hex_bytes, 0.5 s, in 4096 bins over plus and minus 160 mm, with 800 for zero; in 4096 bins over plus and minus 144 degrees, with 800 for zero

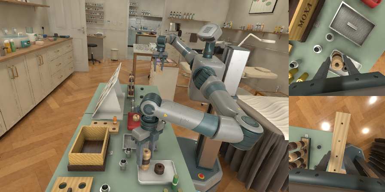R 158 393 1431, 0 100 0, 100 0 7, 50. L 48 527 517, 0 100 0, 73 0 68, 54. Base. Camera 580, 4 42 91, 100 -9 0

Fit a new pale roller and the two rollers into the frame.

800800800800800800B058028018B4800800800942800800800
